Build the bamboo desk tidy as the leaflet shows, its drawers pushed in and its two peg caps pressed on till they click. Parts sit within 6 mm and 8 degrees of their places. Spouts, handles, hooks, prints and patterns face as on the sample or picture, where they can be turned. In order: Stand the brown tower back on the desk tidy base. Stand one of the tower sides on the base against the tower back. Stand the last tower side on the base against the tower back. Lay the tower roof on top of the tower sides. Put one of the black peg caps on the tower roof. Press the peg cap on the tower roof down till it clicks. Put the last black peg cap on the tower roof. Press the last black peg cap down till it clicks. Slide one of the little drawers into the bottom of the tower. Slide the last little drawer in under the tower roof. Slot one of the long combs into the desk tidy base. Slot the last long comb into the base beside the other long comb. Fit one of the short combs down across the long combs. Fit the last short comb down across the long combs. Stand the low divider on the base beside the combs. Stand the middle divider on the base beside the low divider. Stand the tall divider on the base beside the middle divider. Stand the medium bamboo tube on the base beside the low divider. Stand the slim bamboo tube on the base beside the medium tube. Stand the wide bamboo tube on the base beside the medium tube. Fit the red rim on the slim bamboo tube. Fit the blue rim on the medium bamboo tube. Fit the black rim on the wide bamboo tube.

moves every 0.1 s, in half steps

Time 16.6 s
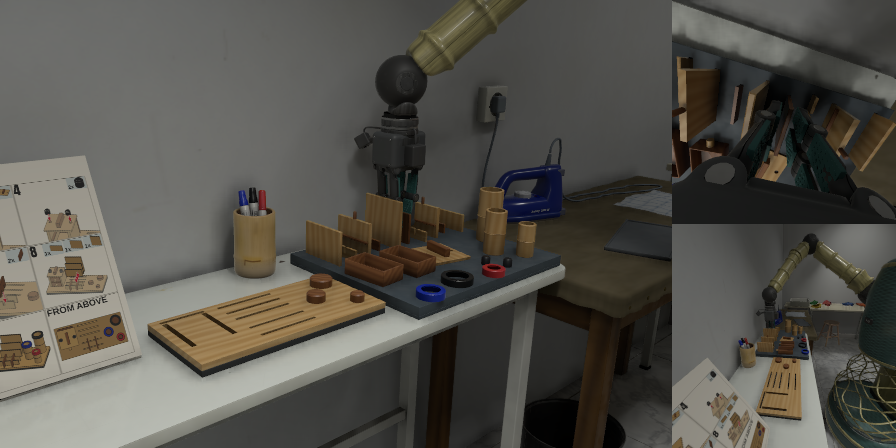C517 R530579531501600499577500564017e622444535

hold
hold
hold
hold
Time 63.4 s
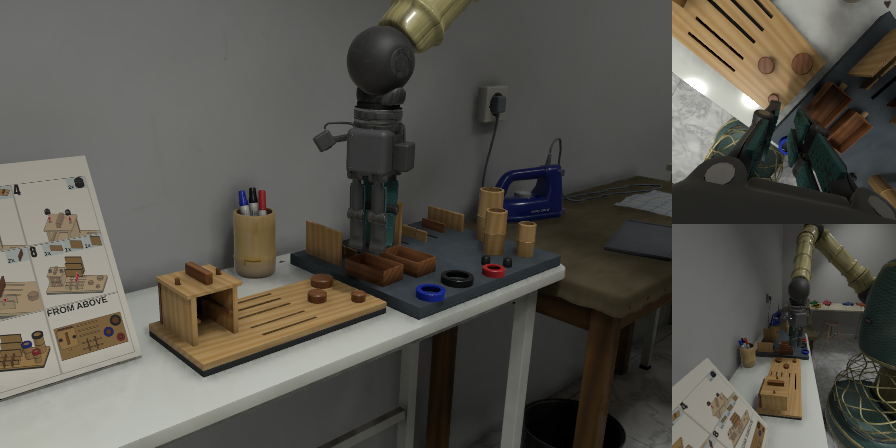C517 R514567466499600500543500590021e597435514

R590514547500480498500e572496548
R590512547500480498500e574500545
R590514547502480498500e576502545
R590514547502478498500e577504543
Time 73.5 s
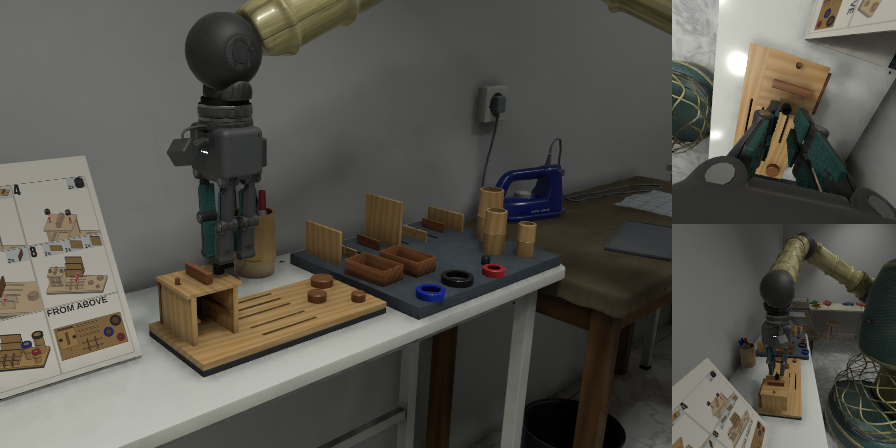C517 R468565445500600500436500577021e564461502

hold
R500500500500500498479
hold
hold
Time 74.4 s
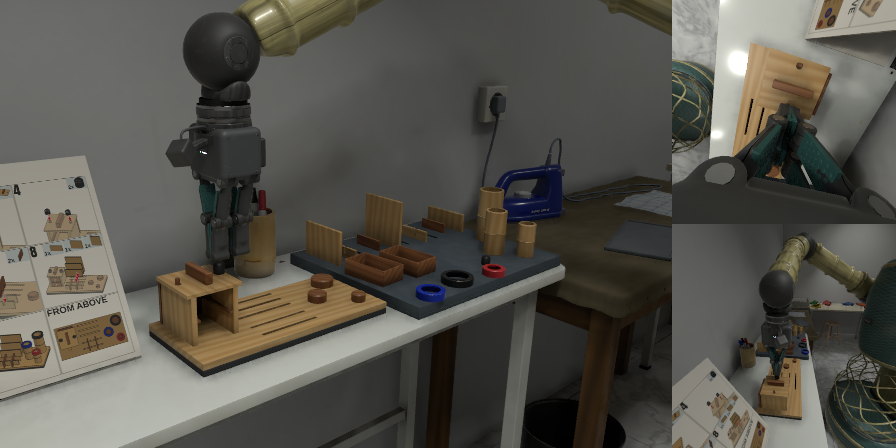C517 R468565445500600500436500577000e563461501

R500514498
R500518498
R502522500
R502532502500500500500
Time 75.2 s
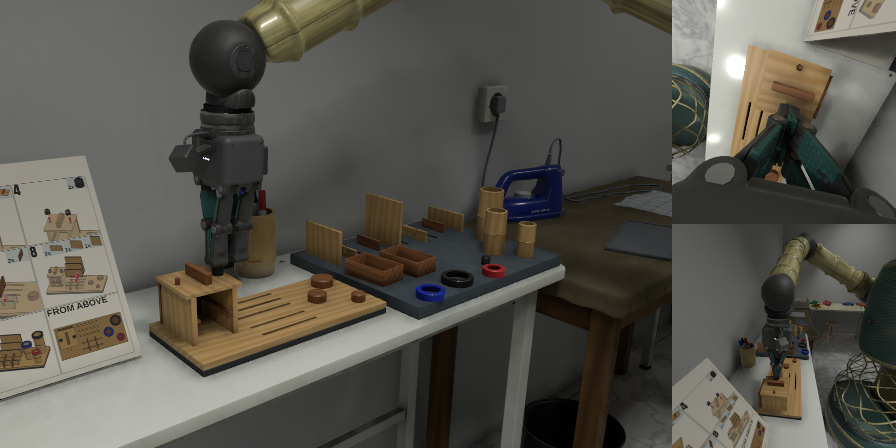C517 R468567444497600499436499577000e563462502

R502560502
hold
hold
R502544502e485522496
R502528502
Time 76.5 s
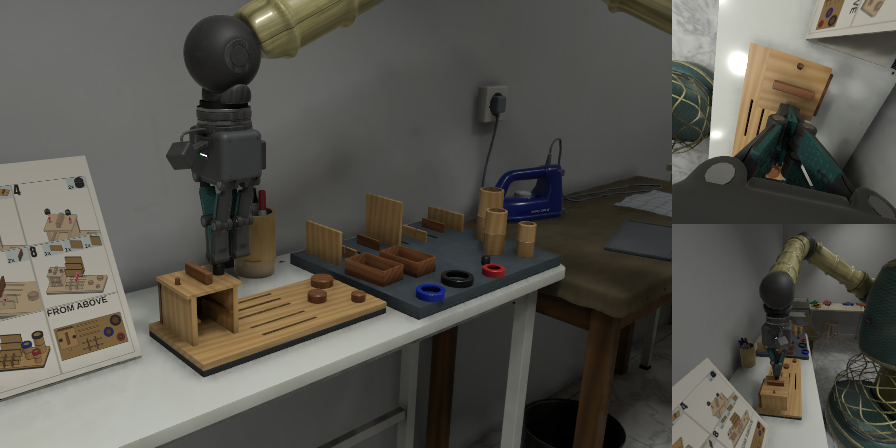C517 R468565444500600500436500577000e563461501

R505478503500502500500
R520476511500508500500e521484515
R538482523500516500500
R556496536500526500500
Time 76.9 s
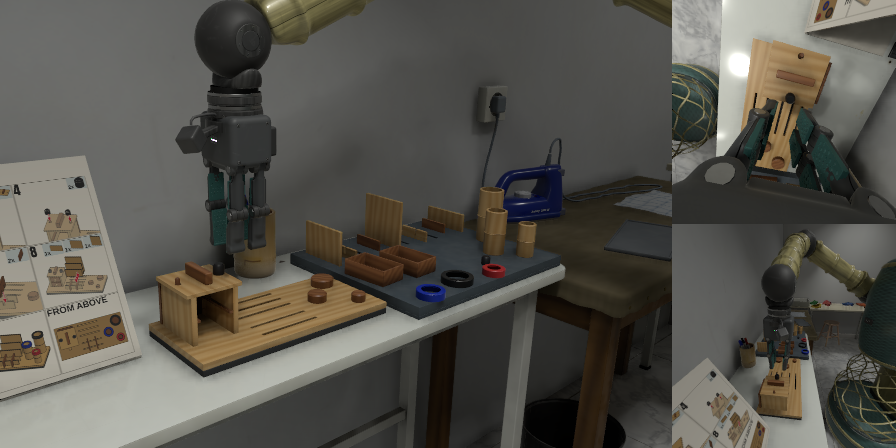C517 R472561447500600500441500581028e568457504

R572506546500532500500e554466538
R579512551500534500500e559470544
R581514552500536500500
R581514550500536498500
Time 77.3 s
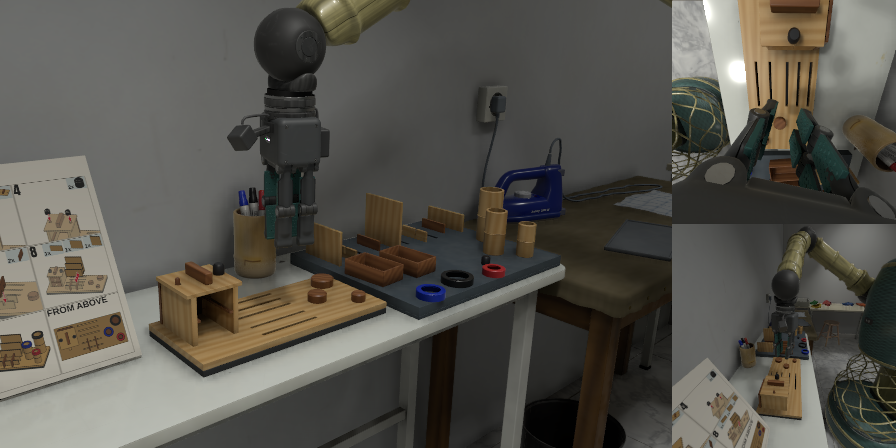C517 R489563458499600500463500593028e580449512

R580512548500536498500e561470531
R579512551500536500500e561474531
R579514553500536500500e561472527
R579514551500536498500e560472523
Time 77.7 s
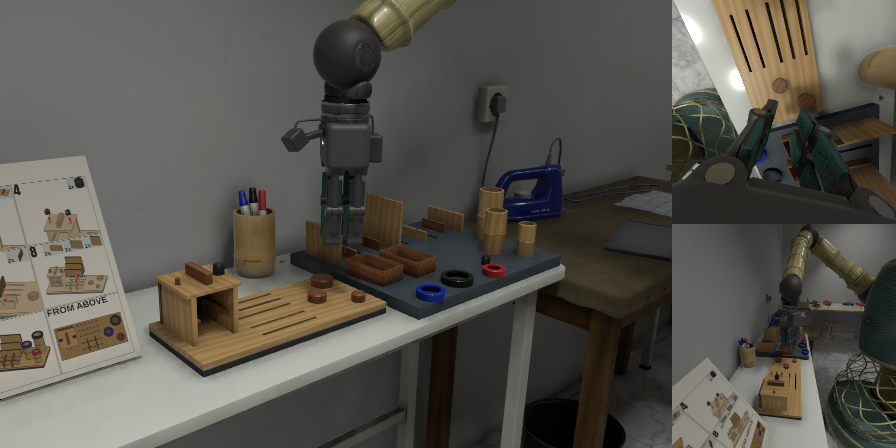C517 R506566468499600500490500599028e594443518

R578514549500536498500e562474521
R581514550500536498500e562474519
R581512550500534500500e563474517
R579512551500534500500e563476515
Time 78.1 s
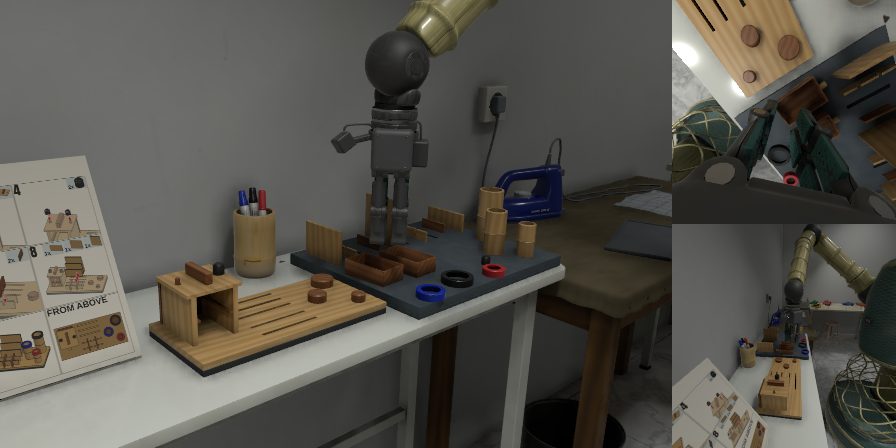C517 R523569479499600500517501599028e608437523

R579514551500536498500e561480513
R579512551502536498500e561480513
R579512551502536498500e562482511
R579514551500536500500e564482508
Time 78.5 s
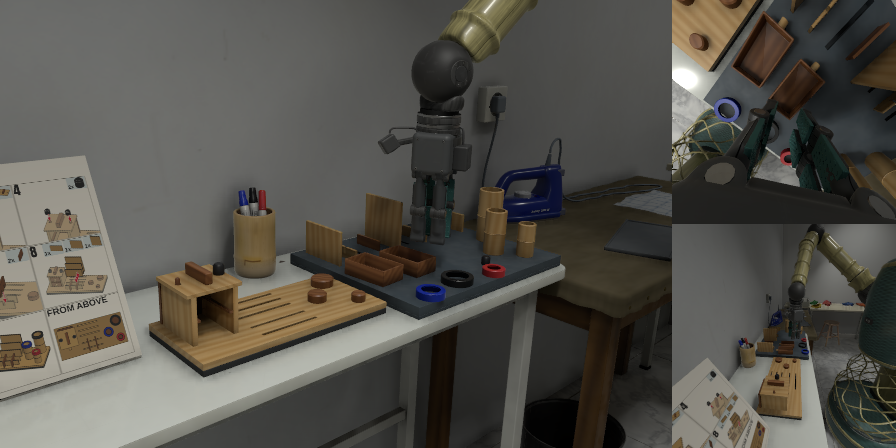C517 R541572490500600500543500591028e622433526

R578514549500534500500e562484507
R576512545502532498500e557486505
R565510541502530498500e551488504
R545508530500522500500
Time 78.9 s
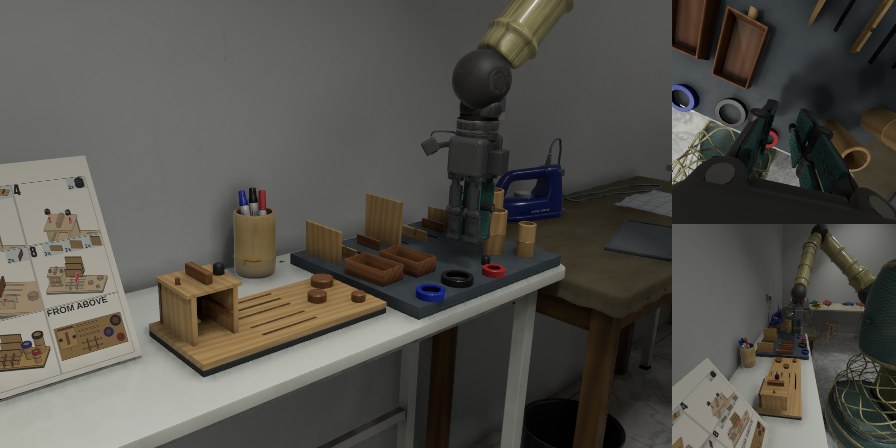C517 R555575499500600500561500579028e635430527

R529504518500512500500
R513502508502506498500
hold
hold
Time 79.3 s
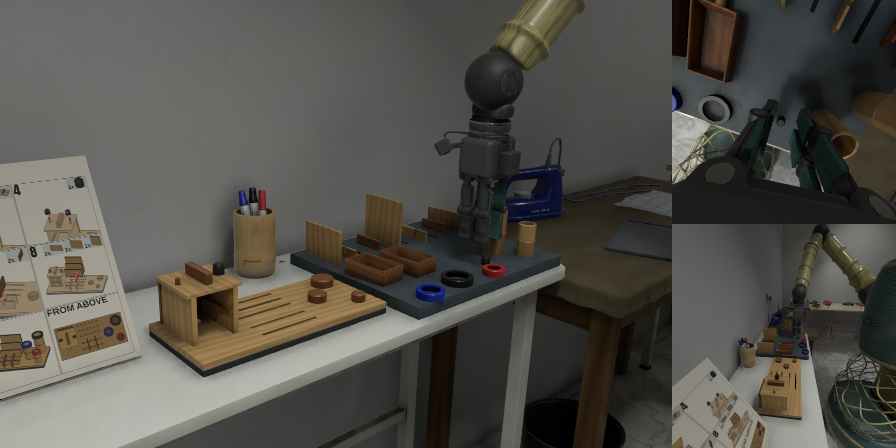C517 R560576503500600500568500573028e638429527

hold
hold
R498510500
R498522500
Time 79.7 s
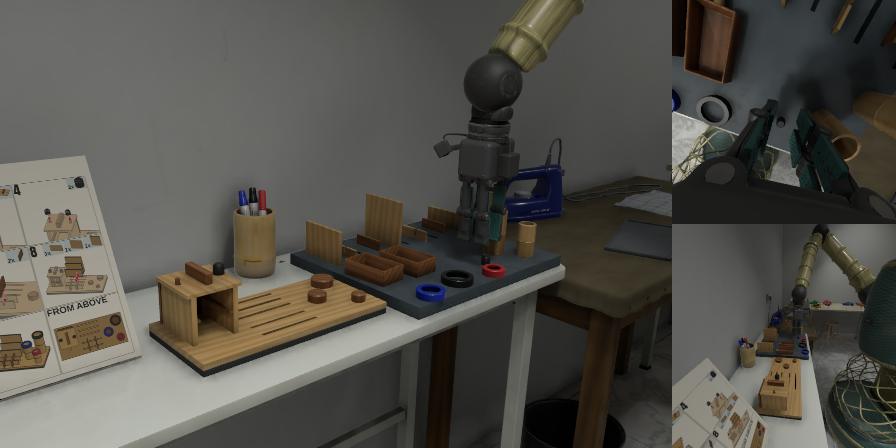C517 R560576503500600500568500573028e637429527

R496534501500500498500
R496538501e467520509
R500534500
R502522500
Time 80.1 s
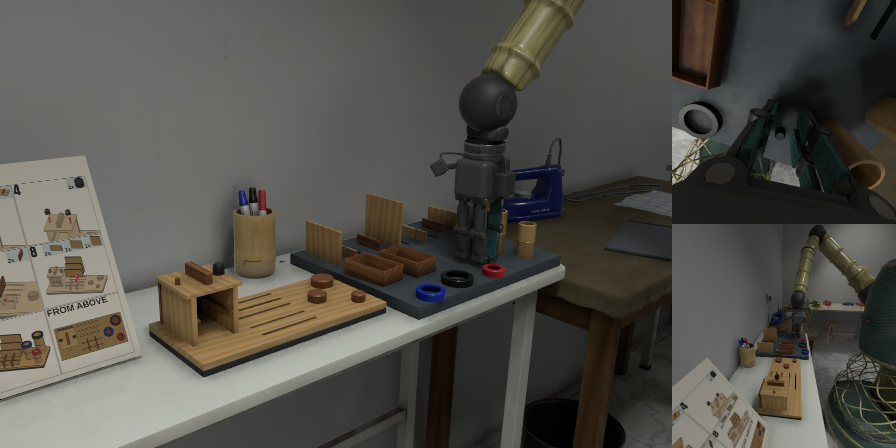C517 R560584503501600500568499573028e631432528

R500510498
hold
hold
hold
R500498500500498500472
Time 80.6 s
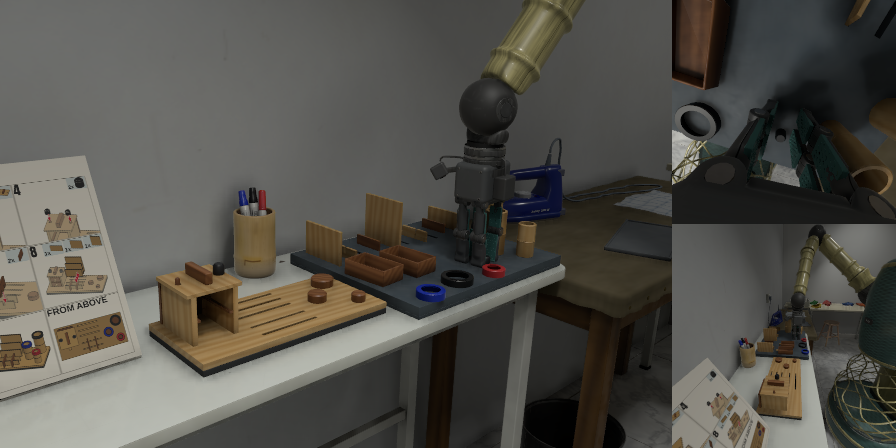C517 R560585503501600500568499573028e629433528

hold
R500500500500500500500
hold
hold
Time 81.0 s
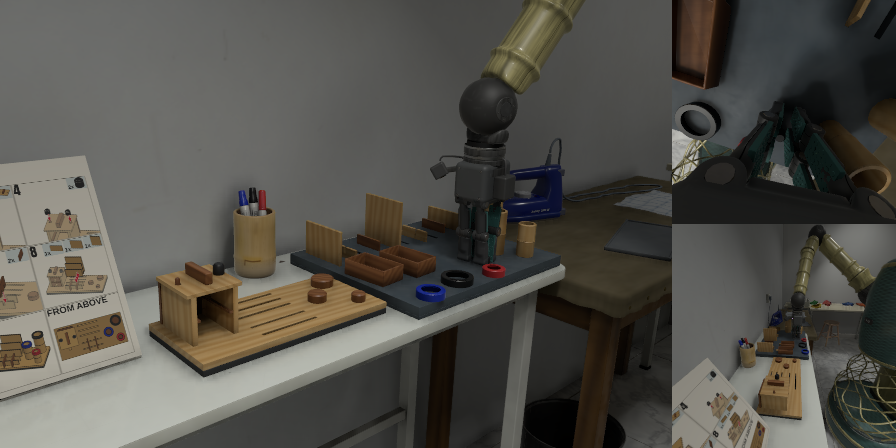C517 R560585503501600500568499574013e630433529

hold
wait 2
R500488498
R495474497
R482466487500494500500
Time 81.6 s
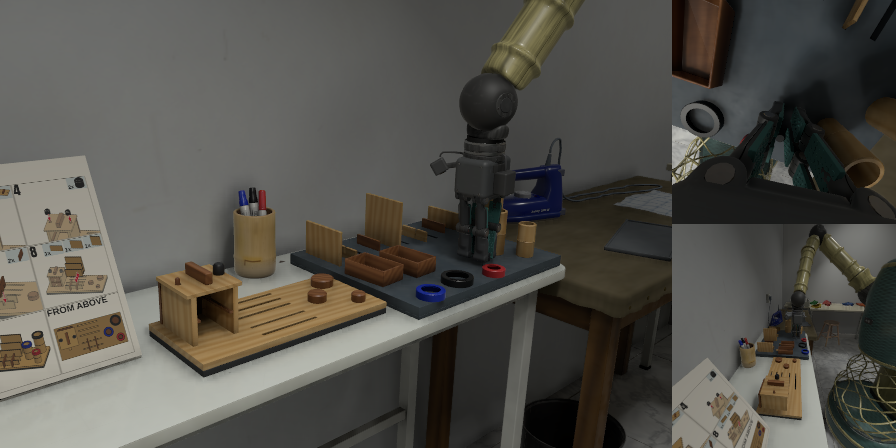C517 R560582503501600500568500574013e631431528

R462466473500486500500e491498495
R439472459500476500500e467504493
R423478447500470500500e444510490
R414482442500470500500e433514488
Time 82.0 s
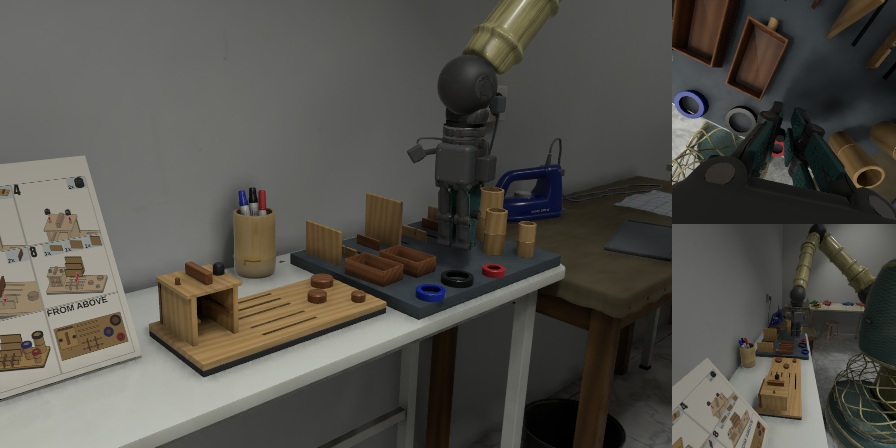C517 R548576495501600500555499584013e624432526

R414484442498470500500
R416484442498468502500
R416484442498468502500e437518483
R414484442500470502500e435524484
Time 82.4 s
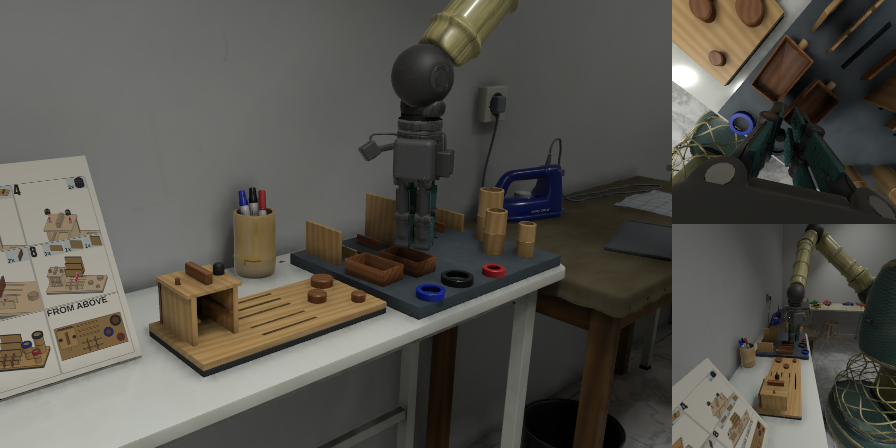C517 R529572482501600500534500594013e610435522

R415484444500470502500e434524482
R415484444500468500500e434524478
R416484442498468500500e436526475
R416484442498470502500e438526475
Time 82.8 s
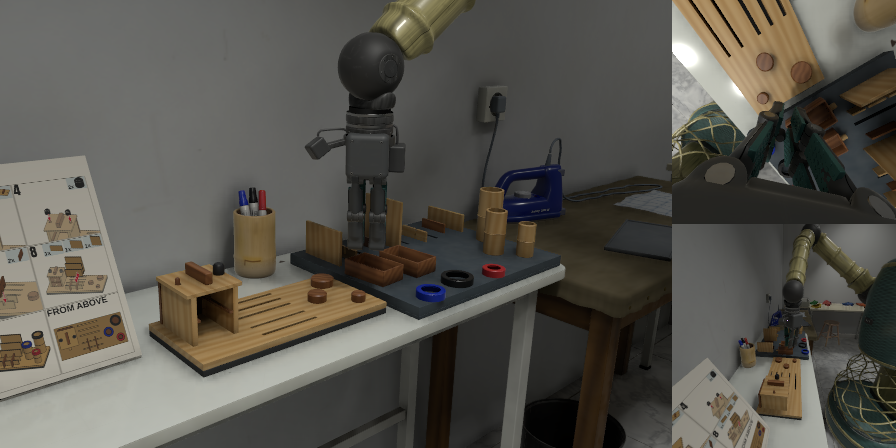C517 R511569470501600500511500599013e595440517

R417484444500470502500e437528473
R416484442500468502500e437530469
R414486442500468502500e436532467
R414484442498470500500e438532465
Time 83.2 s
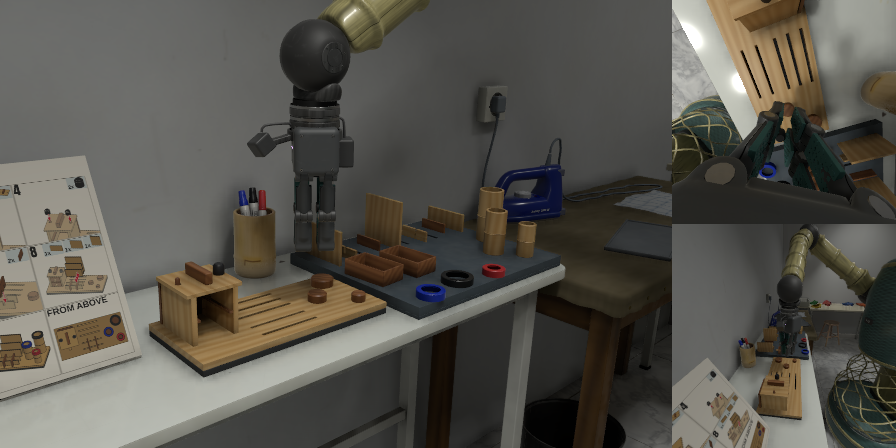C517 R492566457501600500487500599013e581447510

R414484442498470500500e440534463
R416484442500468502500e439536461
R417484444500468502500e441534456
R417484444500470502500e442536452
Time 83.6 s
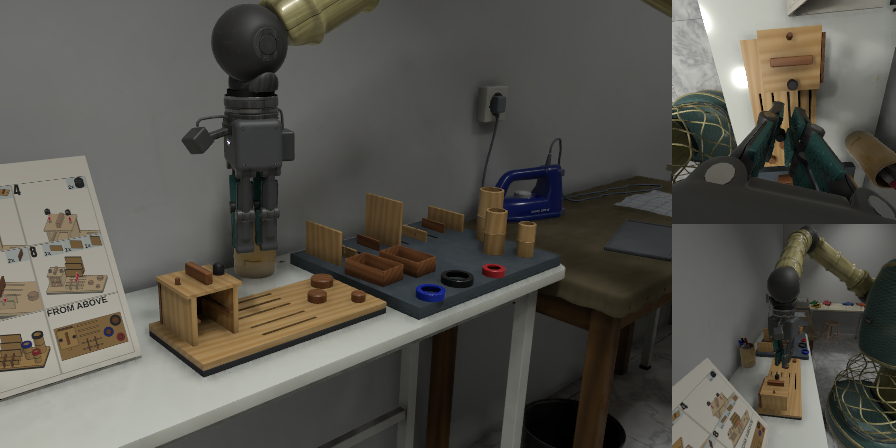C517 R474562445501600500465500594013e567455501

R414484442500470502500e442540448
R416484442500468502500e443540444
R419488444500470502500e445540442
R430502454500474502500e451540447
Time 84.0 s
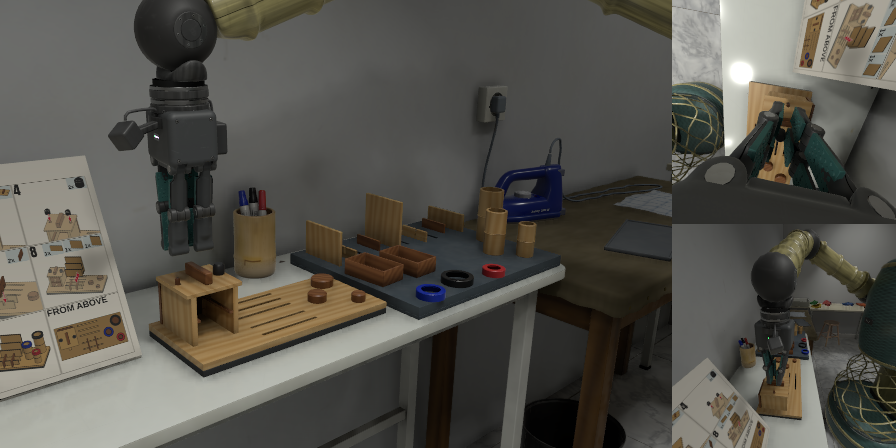C517 R456559433501600500444500583013e555464489

R446514464500480502500e461538459
R469522480500488502500
R487524492
R498514498
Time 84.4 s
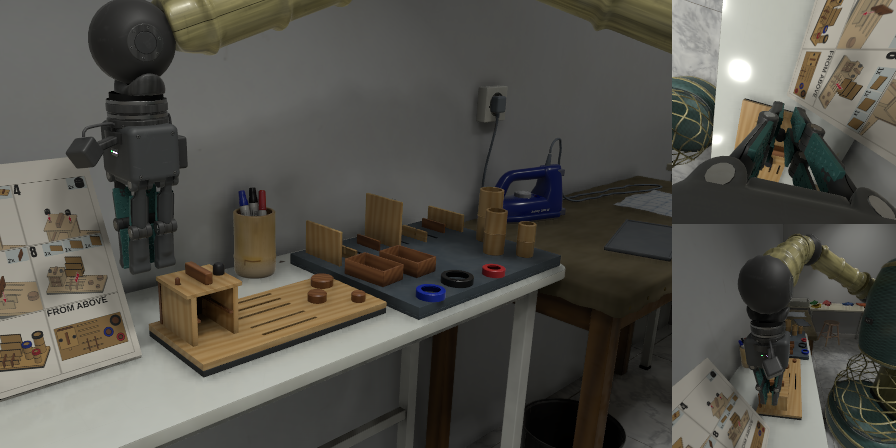C517 R448563427500600500436500577013e548470483

hold
R502500502
hold
hold
R500500500
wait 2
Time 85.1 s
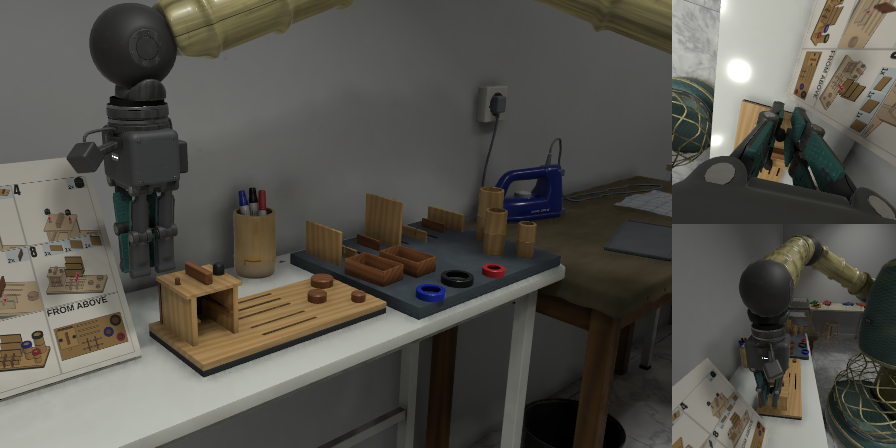C517 R448563427500600500436500577013e548470483

R507500505
R516502512
R519508515
R516514512
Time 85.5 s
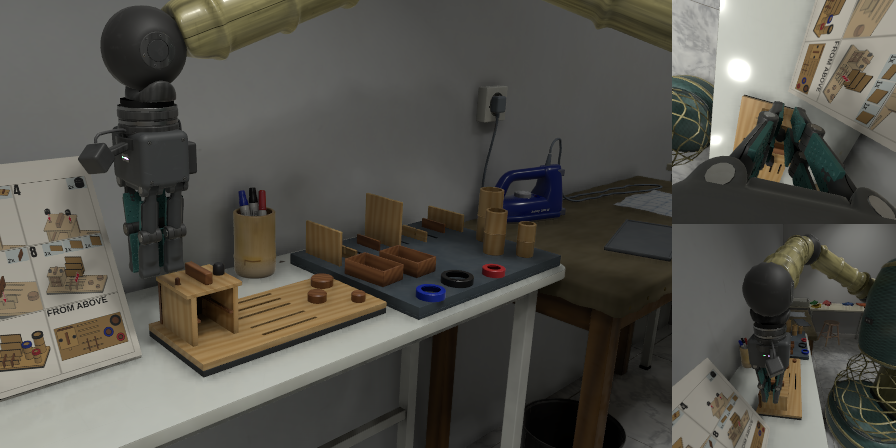C517 R450564430500600500436500577013e550469485

R509516507
R502512502
R502508500
R502504502
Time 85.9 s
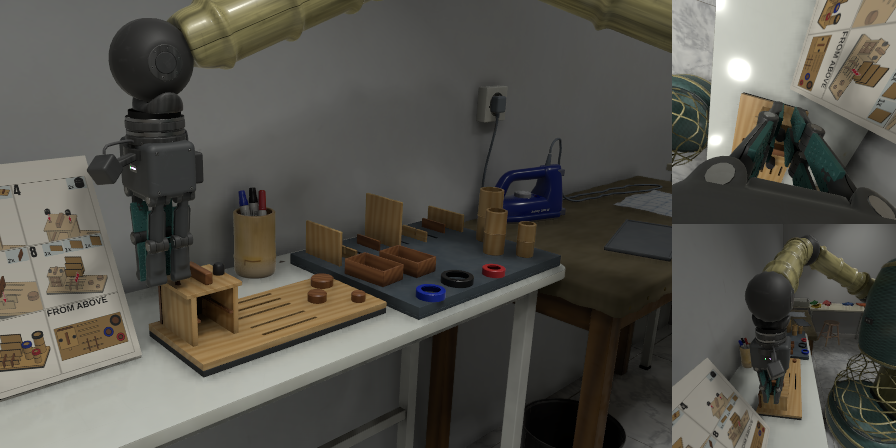C517 R451567430500600500436500577013e550470486

R500504502
R500506500
R500510498
R500510500
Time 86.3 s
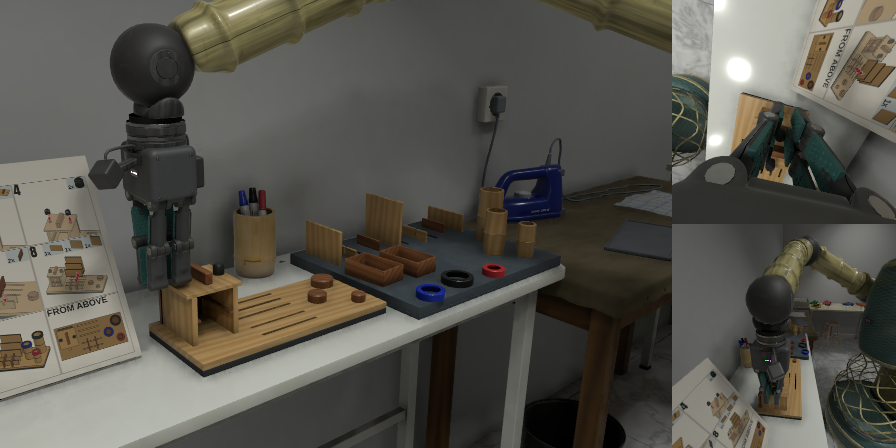C517 R452568430500600500436500577013e550470486

R500506500
hold
hold
R500506500498500500510
R500506500498500500508
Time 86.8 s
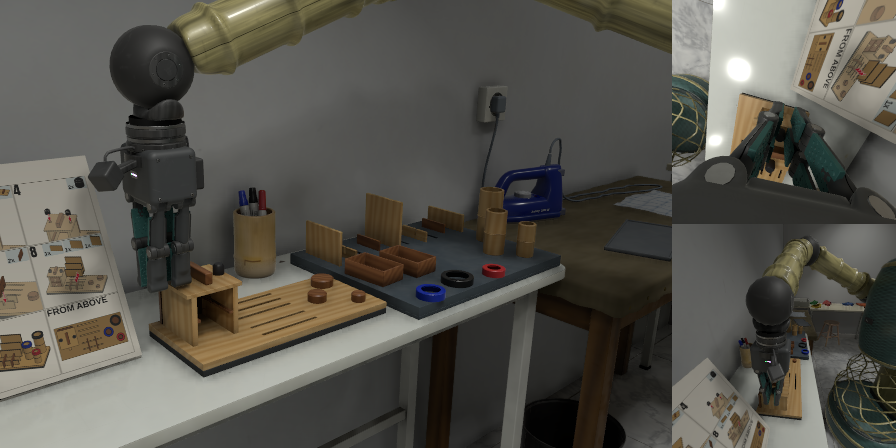C517 R451569430500600500436500577013e550471486

hold
hold
hold
hold
R500492500e503502504
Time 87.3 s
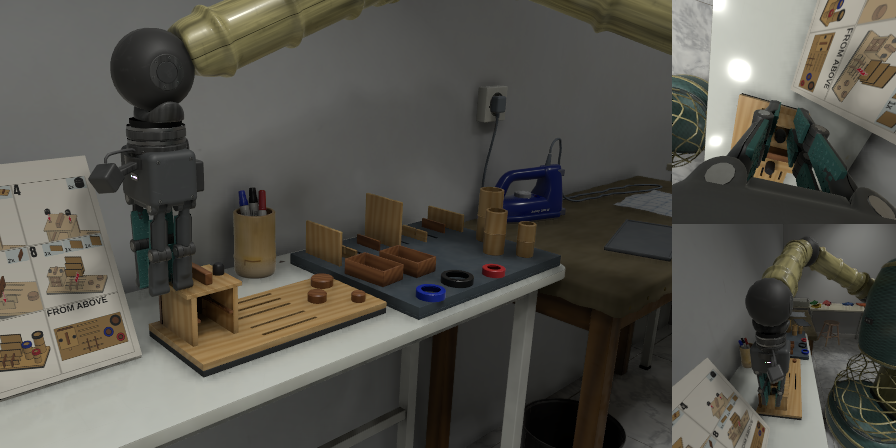C517 R451569430500600499436500577021e550471486

R500482500e505496503
R500478502e504490501
R502478500e504488499
R502486498e502494500
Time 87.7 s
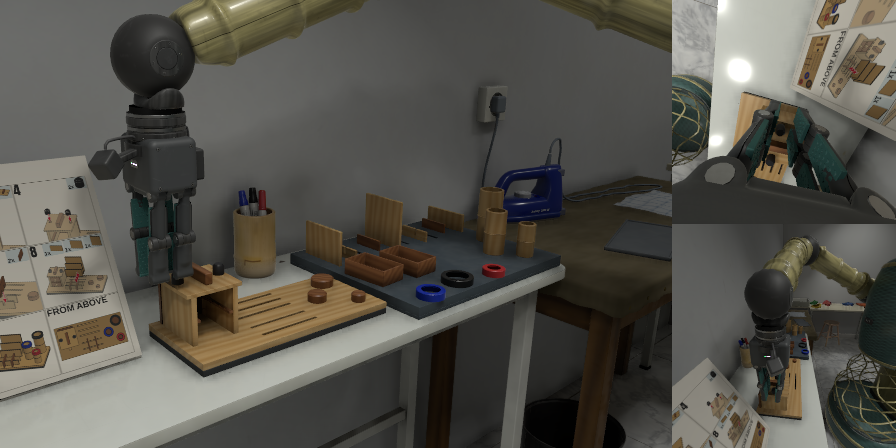C517 R452565431500600499436500577021e551469487

hold
hold
hold
R500500500500500500479
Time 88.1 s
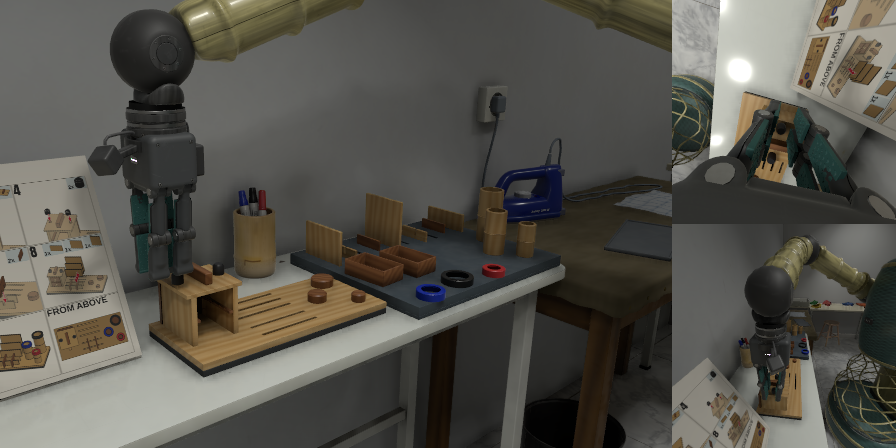C517 R452565430500600499436500577021e551469487

hold
hold
hold
hold
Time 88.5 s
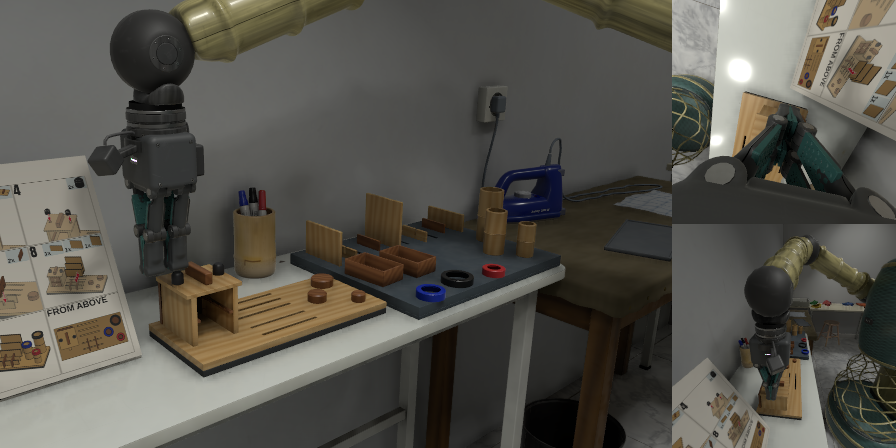C517 R452565431500600499436500577000e551469487

R500502500
R500506500
R500510500
R500516500
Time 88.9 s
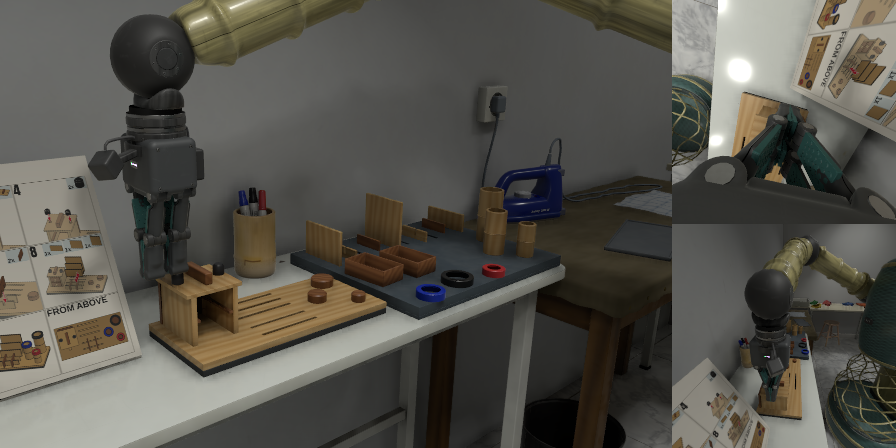C517 R452566431500600499436500577000e551470487

R500520500
R500528500
R500538500
R500546500500498500500
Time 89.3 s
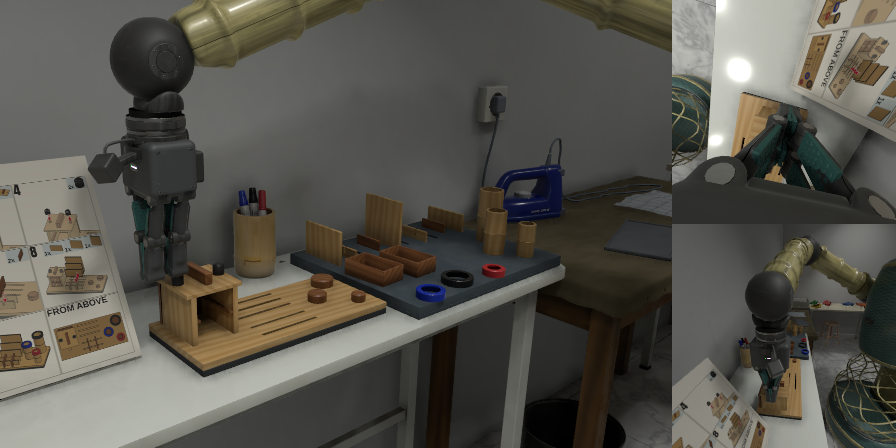C517 R452567431500600500436500577000e550470486

R500554500
R500558500e493530509
R500560500e494532513
R500562500
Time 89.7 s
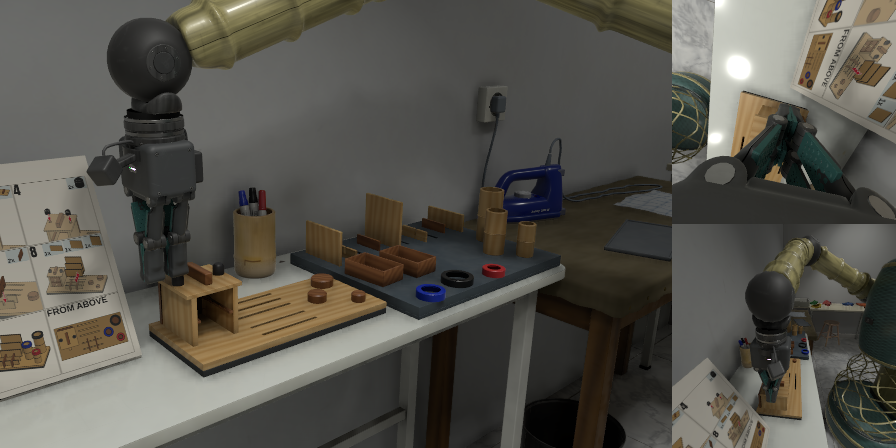C517 R452567431501600502436499577000e549471485

R500562500
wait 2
R500546500
R500530500
R500512500
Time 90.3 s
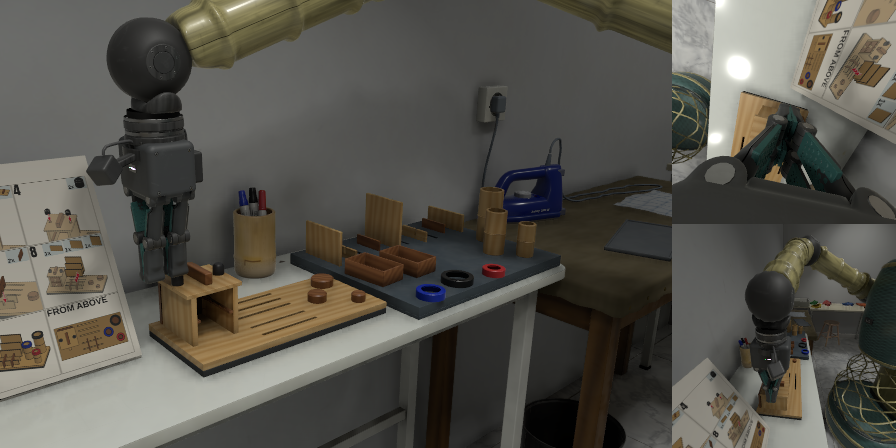C517 R451567430501600501436500577000e550470485

R502496502
R502494502
R500494500
Re499504504
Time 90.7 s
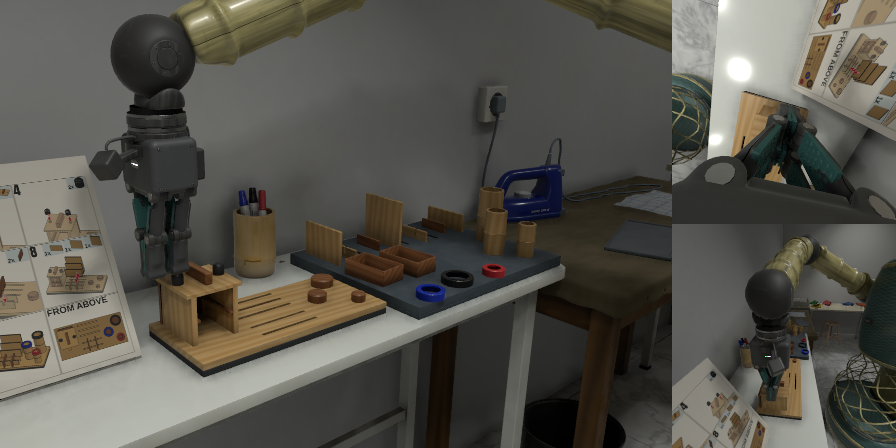C517 R452566431500600500436500577000e551469486

hold
hold
R502488500500500500540
R505478503500498500540
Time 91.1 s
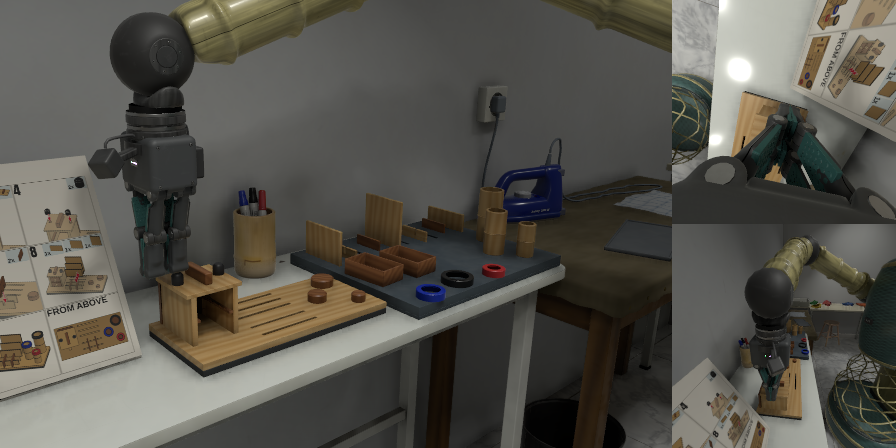C517 R452565431500600500436500576000e551469487

R517474516500488500540
R531480532500476500540
R548492551500460500500e540494565
R563504565500448500500e549502582
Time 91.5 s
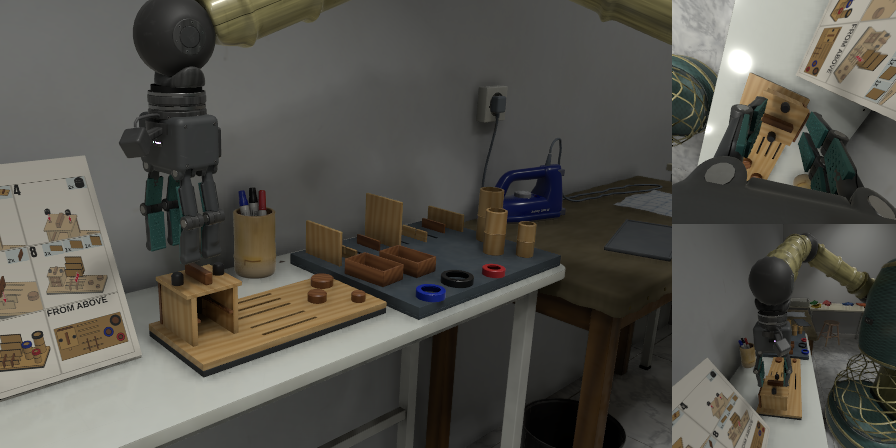C517 R458561437500600500423500564054e557466495

R570512572500442498500e556506589
R572514574500440498500e558508586
R572518574500440498500e561512584
R572520574500440498500e563516579
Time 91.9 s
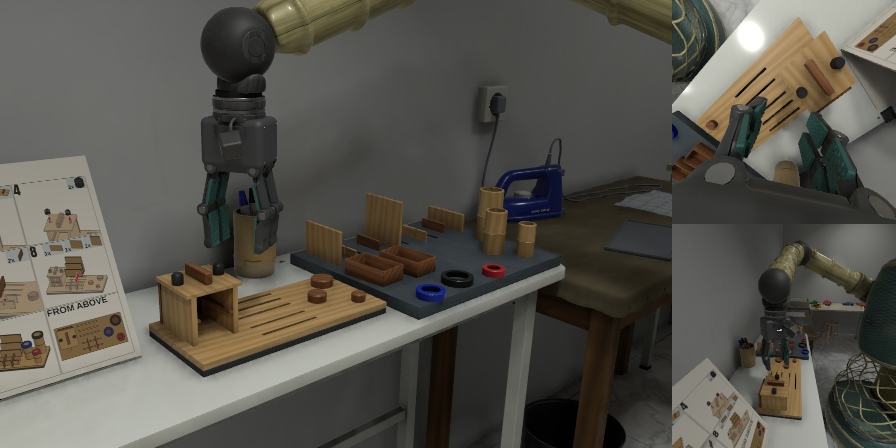C517 R473564453500600500403500524054e570467514

R572520574502442500500e566518577
R572522572502442500500e568520575
R572522572500440498500e569522570
R570522574500440498500e573522566
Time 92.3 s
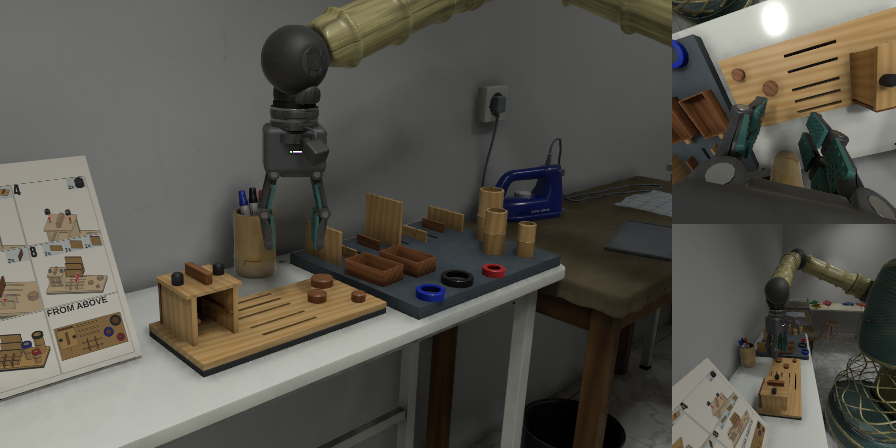C517 R489568469499600500402499480054e585471530

R570522574502442498500e574524562
R572522572502442498500e575524557
R565520565500446498500e570522550
R553516555500454500500e563518541
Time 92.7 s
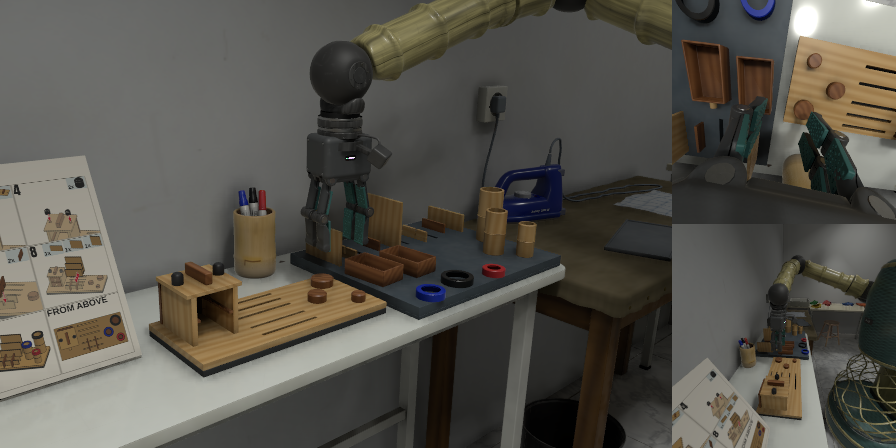C517 R504573484500600500419500441054e601477543

R536510537500468500500e542512526
R521506521502482498500e524508514
R510504511502492498500e509502505
R503502504e502500502
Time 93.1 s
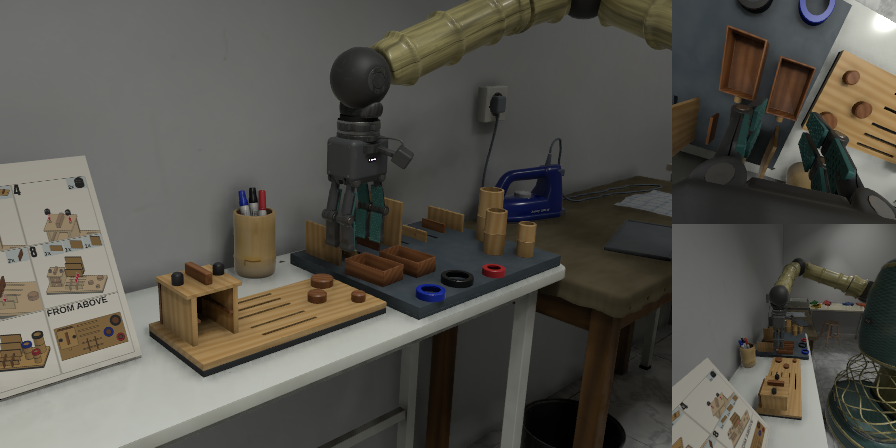C517 R510575490500600500430500428054e608478547

hold
hold
hold
R504510499500502500500
